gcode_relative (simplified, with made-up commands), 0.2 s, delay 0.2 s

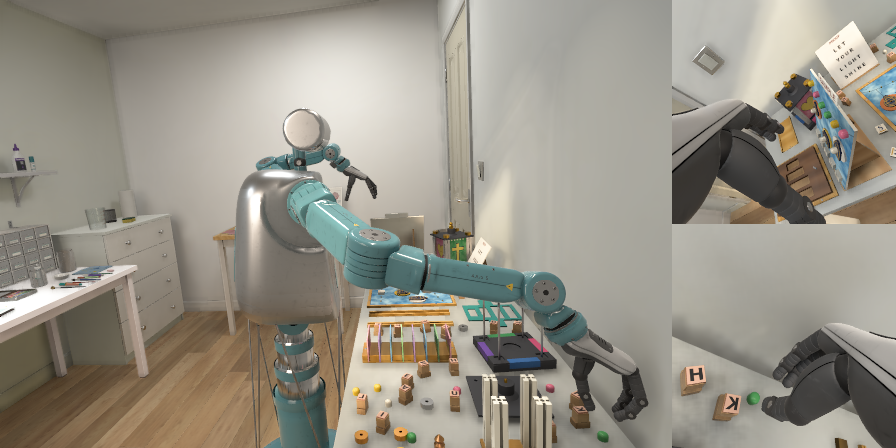R 458 -695 64, -1 1 -100, 78 -62 -2, 23, tips 15 28 125, 21 66 126, 4 66 125. L 360 400 333, 0 0 -100, -99 17 0, 96, tips 15 12 123, 21 -106 124, 4 -106 125. Base. Camera -67 -1191 507, 19 97 -17, 98 -21 -8

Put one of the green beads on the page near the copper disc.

T1 G91 G1 X0.6 Y0.8 Z-9.3
